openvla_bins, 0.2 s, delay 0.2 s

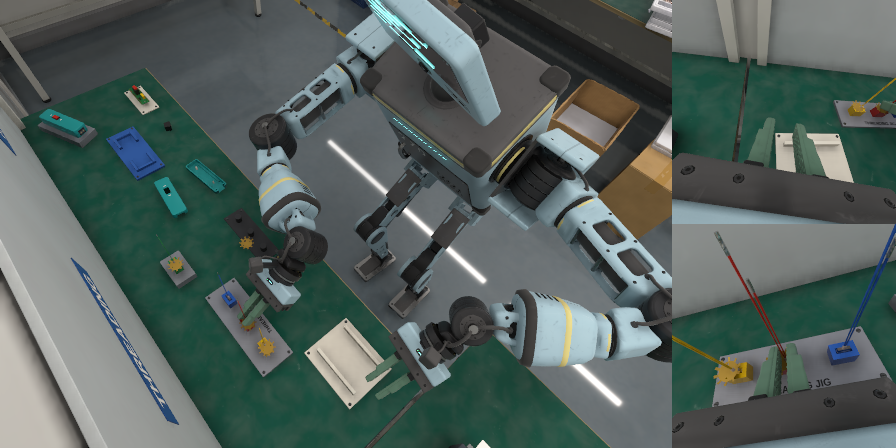R -194 201 866, -63 75 18, -66 -65 38, 9. L 77 297 741, -74 63 23, -50 -75 44, 24. Base. Camera 1702, 6 -53 -85

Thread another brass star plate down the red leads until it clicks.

128 128 128 128 128 128 22 128 128 128 128 128 128 55 128 128 128
